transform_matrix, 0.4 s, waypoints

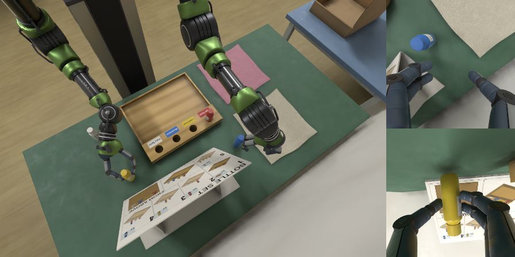R 493 -256 61, 91 2 -42, -2 100 0, 25, tips 0 -20 145, 12 22 146, -12 22 146. L 696 200 128, 0 0 -100, 77 63 0, 60, tips 0 39 146, 12 -38 146, -12 -38 146. Base. Camera 746 -126 844, -32 22 -92, 55 84 1
right matrix: -0.416 -0.020 0.909 0.493 -0.006 1.000 0.019 -0.256 -0.910 0.002 -0.416 0.061; gripper: 0.025; thumb: 0.000 -0.020 0.145; index: 0.012 0.022 0.146; middle: -0.012 0.022 0.146
left matrix: -0.634 0.773 0.003 0.696 0.773 0.634 -0.002 0.200 -0.003 0.001 -1.000 0.128; gripper: 0.060; thumb: 0.000 0.039 0.146; index: 0.012 -0.038 0.146; middle: -0.012 -0.038 0.146
base: 0.000 0.000 0.000

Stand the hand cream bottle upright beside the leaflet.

right matrix: -0.406 -0.020 0.914 0.493 -0.009 1.000 0.018 -0.254 -0.914 -0.001 -0.406 0.047; gripper: 0.010; thumb: 0.000 -0.006 0.140; index: 0.012 0.009 0.141; middle: -0.012 0.008 0.142
left matrix: -0.634 0.773 0.001 0.696 0.773 0.634 -0.001 0.200 -0.002 0.000 -1.000 0.127; thumb: 0.000 0.039 0.145; index: 0.012 -0.039 0.146; middle: -0.012 -0.039 0.146
